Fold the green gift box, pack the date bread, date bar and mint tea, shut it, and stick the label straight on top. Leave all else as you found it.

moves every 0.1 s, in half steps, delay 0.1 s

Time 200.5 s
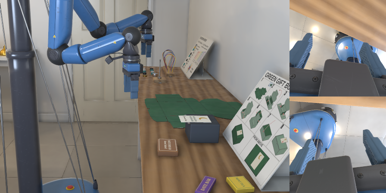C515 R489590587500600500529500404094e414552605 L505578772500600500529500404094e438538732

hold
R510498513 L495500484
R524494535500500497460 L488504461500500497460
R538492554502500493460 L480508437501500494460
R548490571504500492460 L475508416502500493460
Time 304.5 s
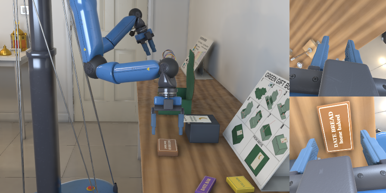C515 R524612537501597474400500499084e455562590 L513570744542591505428537442034e432564709

hold
hold
hold
hold
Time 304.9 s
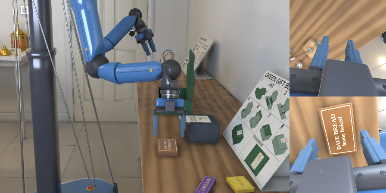C515 R525613535500597474400500503084e456562590 L513570745542591505428536441034e432564709

L497500500
L496498501
R497500500
hold
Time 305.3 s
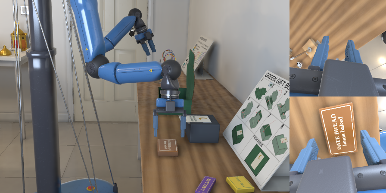C515 R526613535500597474400500502084e456562590 L513570745542591505428536441034e432564709

hold
R498518494
R496538491
R497542490
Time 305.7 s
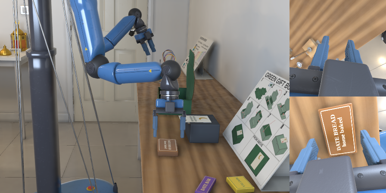C515 R525615535499597474400500502084e456562590 L512570745542591505428536441034e432564709

R497536490
R500524493
R499512496
R499504498
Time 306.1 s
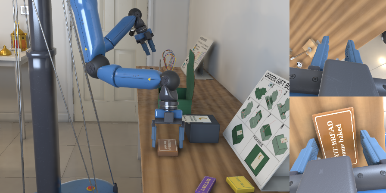C515 R525623533499597474400500502084e456562589 L512570745542591505428536441034e432564709

hold
R500500500500500500497
hold
hold
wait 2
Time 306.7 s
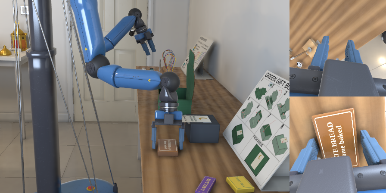C515 R524623532500597474400500502084e456562589 L512570745542591505428536441034e432564709

R500500500500500500497
hold
R500498500500500500497
hold
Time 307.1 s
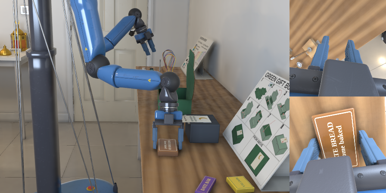C515 R525623532499597474400500502078e456562589 L512570745542591505428536441034e432564709

R498500501500500500497
hold
R500500500500500500497
hold
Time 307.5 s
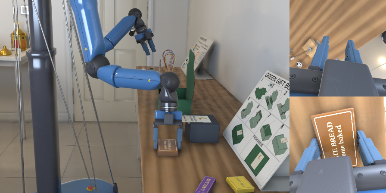C515 R524623533499597474400500502072e456562589 L512570745542591505428536441034e432564709

R500498500500500500497
hold
R500500500
hold
R500496500
R500490500
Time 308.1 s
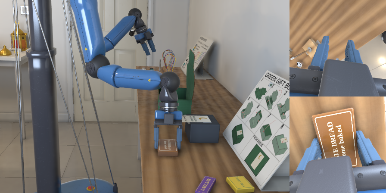C515 R524623533499597474400500502068e456562589 L512570745542591505428536441034e432564709

R500480500
R500472500
R500462500
R500454500
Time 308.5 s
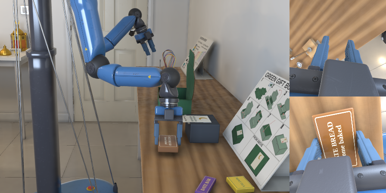C515 R524618533499597474400500503068e456562589 L513570745542591505428536441034e432564709

R500450500
R500454500
R500472500
hold
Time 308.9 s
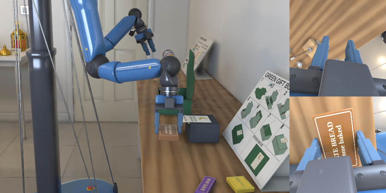C515 R525609533500597474400500502068e457562589 L512570745542591505428536441034e432564709

hold
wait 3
R498498501 L497498500
hold
hold
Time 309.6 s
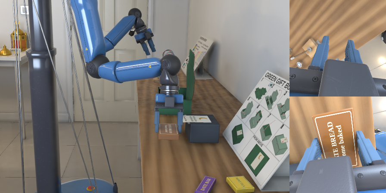C515 R525608533499597474400500502068e457562589 L512570745542591505428536441034e432564709

hold
R488490524
R478482551
R473478578
R475476596
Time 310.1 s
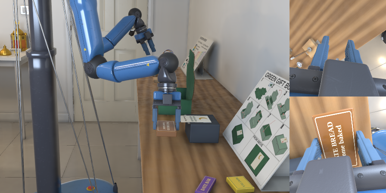C515 R522606538499597474400500502068e453562591 L512570744542591505428536441034e432564709

R480476607500496500500
R490478610500490500500
R500482613501474502500
R505482614501456502500 L500500500
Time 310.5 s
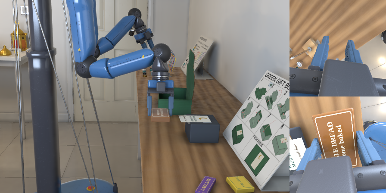C515 R518601561501596473400500499068e443564598 L512570745542591505428536441034e432564709

R511484614503450500500
R514486615502448499500
R519488616500448500500
R522492616501448502500
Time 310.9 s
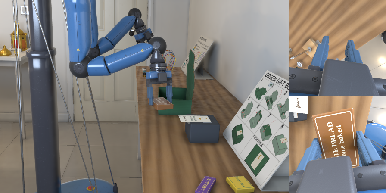C515 R520598583508597475405500469068e438564599 L512570745542591505428536441034e432564709

R525492616503448500500
R525494616503448500500
R526496618501448502500
R528498617500448500500
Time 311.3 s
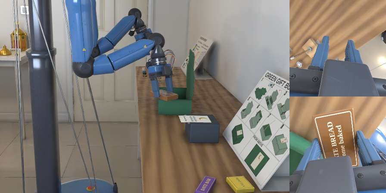C515 R525596612518597481428500431068e442564600 L512570745542591505428536441034e432564709

R528500617502448499500
R529502618503448500500
R530506617501448502500
R532508616502448499500
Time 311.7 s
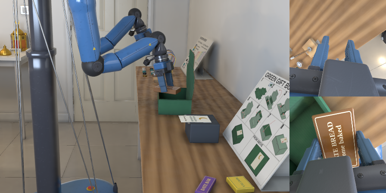C515 R530596634523597488455499410068e451563605 L512570745542591505428536441034e432564709

R531510612502452499500
R528510604501462502500
R522508583501478502500
R518506557502492499500
